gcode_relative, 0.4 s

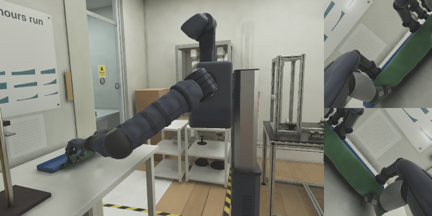R 670 -24 53, 58 -8 -81, 81 21 56, 20, tips 23 23 125, 21 60 126, 9 56 127, -13 50 122, -28 51 109. L 689 128 55, 59 -7 -80, -72 41 -57, 18, tips 22 -24 126, 21 -60 127, 4 -55 129, -13 -49 122, -28 -49 110. Base. Camera 1 976 421, 26 -95 -14, -97 -26 -4

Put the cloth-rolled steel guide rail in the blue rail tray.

T1 G91 G1 X45.5 Y13.4 Z8.6 A-0.1 B-1.5 C-0.8 S4.8
T2 G91 G1 X47.1 Y13.0 Z7.1 A-0.1 B-0.9 C-0.9 S3.7
